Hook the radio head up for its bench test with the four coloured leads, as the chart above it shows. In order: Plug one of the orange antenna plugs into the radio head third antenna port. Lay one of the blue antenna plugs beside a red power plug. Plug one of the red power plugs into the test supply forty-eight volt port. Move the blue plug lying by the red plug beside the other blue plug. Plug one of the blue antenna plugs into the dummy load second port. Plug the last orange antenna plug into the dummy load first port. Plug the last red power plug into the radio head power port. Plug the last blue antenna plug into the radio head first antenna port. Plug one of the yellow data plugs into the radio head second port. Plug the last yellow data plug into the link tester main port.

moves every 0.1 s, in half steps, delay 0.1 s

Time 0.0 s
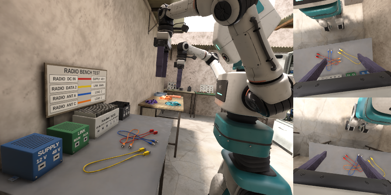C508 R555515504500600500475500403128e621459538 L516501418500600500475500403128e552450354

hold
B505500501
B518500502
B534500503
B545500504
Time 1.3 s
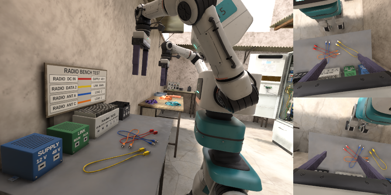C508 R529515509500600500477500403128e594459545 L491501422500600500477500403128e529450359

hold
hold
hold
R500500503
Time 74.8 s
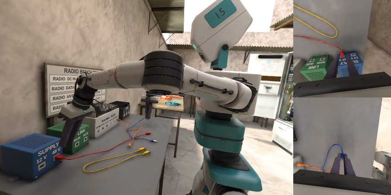C508 R504583532494600496585503448013e579525560 L425573386463593510476501403031e508499333

R447500591500570518500
R444502591496570520500
R441502591494568521500
R440502590492568522500
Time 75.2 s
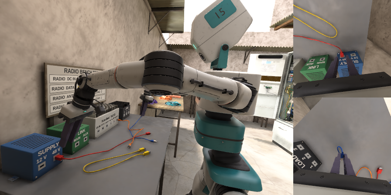C508 R492583553479598501544511411013e579526560 L425573386463592510476501403031e508499333

R438506586491568524500
R436514579488566524500
R432528558488558521500
R430538536489546520500e462518480
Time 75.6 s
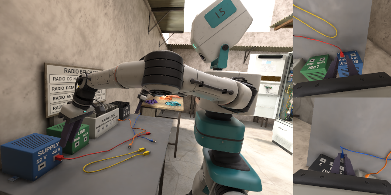C508 R478585572466594507493505400013e574529558 L425572386463592510476501403031e508499333

R446528516494526511500
R468510505499508504500
hold
R496500499
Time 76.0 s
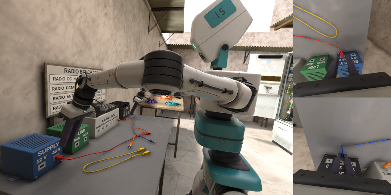C508 R468590575461591510476500403013e569531555 L425573386463592510476501403031e508499333

R498500499
hold
hold
R494500501
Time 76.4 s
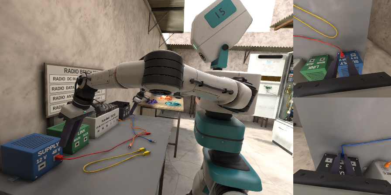C508 R468590575460591510477500403013e568531554 L425573386463593510476501403031e508499333

R487500503
R485500503
R487500503
R490500502
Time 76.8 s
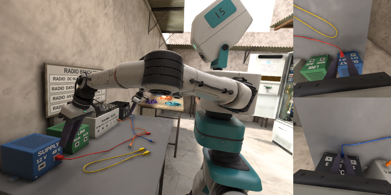C508 R465590576461591509477500403013e565530553 L425573386463593510476501403031e508499333

R489500504
R486500501
R485500503
R482500503
